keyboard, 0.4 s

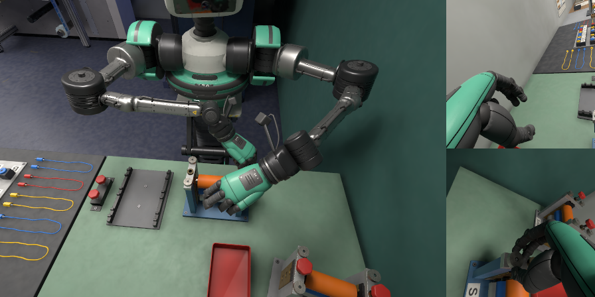R 72 621 431, 0 100 -2, 89 -1 -46, 14, tips 13 33 123, 25 65 126, 6 58 124, -10 43 56, -22 42 51. L -4 496 250, -40 91 8, 78 30 54, 38, tips 15 -20 125, 24 -73 125, 6 -74 125, -10 -40 66, -22 -39 60. Base. Camera 849, 1 78 62, 100 -1 0

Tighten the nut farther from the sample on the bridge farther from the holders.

R> a1 r1 s3 x14 thumb 1 0 0
